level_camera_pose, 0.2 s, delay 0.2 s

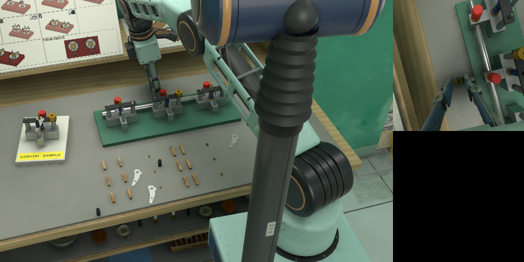R -93 947 1249, 16 99 5, 31 0 -95, 31. Camera 979, 2 66 75, 100 -2 0
R477737562516599505531500405031

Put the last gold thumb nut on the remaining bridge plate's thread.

R477737562516599505531500405001
